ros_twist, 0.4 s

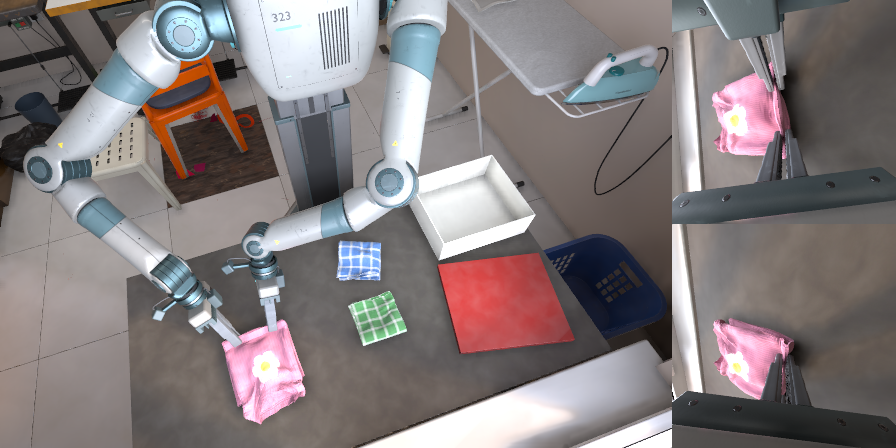R 488 -370 24, 43 28 -86, -88 -10 -47, 7. L 477 -270 23, 48 -16 -86, -88 -9 -47, 7. Base. Camera 865 -131 1048, -53 9 -85, 27 96 -7

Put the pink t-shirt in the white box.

right_twist: {linear: {x: 0.009, y: 0.000, z: 0.074}, angular: {x: -0.01, y: 0.05, z: 0.00}}
right_gripper: {position: 0.000}
left_twist: {linear: {x: 0.008, y: 0.000, z: 0.076}, angular: {x: 0.00, y: 0.03, z: 0.00}}
left_gripper: {position: 0.007}
cmd_vel: {linear: {x: 0.000, y: 0.000}, angular: {z: 0.000}}
